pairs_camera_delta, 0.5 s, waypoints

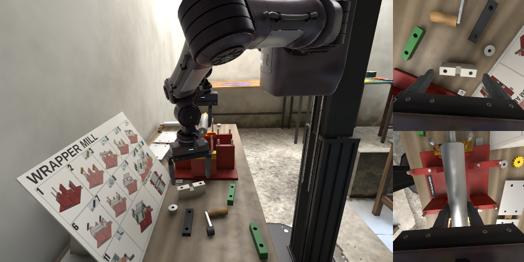R 30 -35 859, 4 94 34, -100 1 10, 35. L -18 147 680, 4 94 34, -95 14 -28, 105. Base. Camera 440, -4 -94 -34

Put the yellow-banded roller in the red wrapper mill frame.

R: position x=+3 y=+45 z=+14 rotation rx=-0.3 ry=-0.5 rz=-0.2 grip=-12 | L: position x=+0 y=+0 z=+0 | base forward=+0 left=+0 turn_left=+0.0
